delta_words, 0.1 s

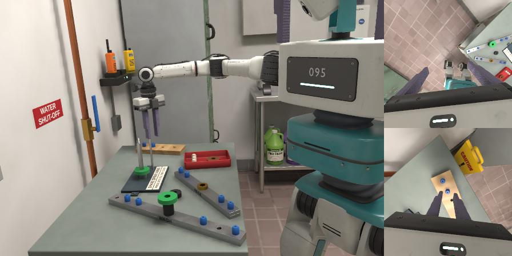R -193 384 1295, 1 100 0, 74 -1 67, 34. L 197 4 477, 0 100 1, -73 -1 69, 128. Base. Camera 459, -2 27 96, 100 6 0

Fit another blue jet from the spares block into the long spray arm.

R left 1 down 4 near 1 tipaway 0 L right 0 B500500500
